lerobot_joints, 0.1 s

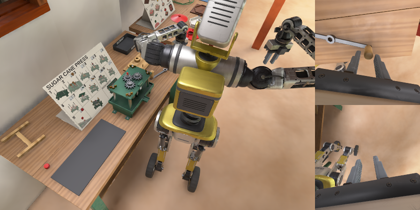R joints 132 77 -113 123 -73 100 20, 331 -320 308, 0 0 -100, 43 -90 0, 30. L joints 57 33 -62 84 -118 95 103, 497 187 85, 1 -1 -100, 87 -50 1, 34. Torso joints 453. Base. Camera -652 20 975, 60 15 -79, 30 -95 5
{"right_j1.pos": 132.1, "right_j2.pos": 76.9, "right_j3.pos": -113.4, "right_j4.pos": 122.9, "right_j5.pos": -72.9, "right_j6.pos": 99.9, "right_j7.pos": 19.8, "right_grip.pos": 27, "left_j1.pos": 57.1, "left_j2.pos": 33.3, "left_j3.pos": -61.5, "left_j4.pos": 84.2, "left_j5.pos": -118.0, "left_j6.pos": 94.7, "left_j7.pos": 102.9, "left_grip.pos": 31, "t1.pos": 453.3, "forward.pos": 0.0, "left.pos": 0.0, "turn_left.pos": 0.0}

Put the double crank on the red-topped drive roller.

{"right_j1.pos": 132.2, "right_j2.pos": 76.9, "right_j3.pos": -113.3, "right_j4.pos": 122.9, "right_j5.pos": -72.9, "right_j6.pos": 99.9, "right_j7.pos": 19.8, "right_grip.pos": 27, "left_j1.pos": 58.2, "left_j2.pos": 38.0, "left_j3.pos": -59.2, "left_j4.pos": 92.1, "left_j5.pos": -114.5, "left_j6.pos": 99.4, "left_j7.pos": 105.3, "left_grip.pos": 31, "t1.pos": 453.2, "forward.pos": -0.2, "left.pos": 0.0, "turn_left.pos": 0.0}
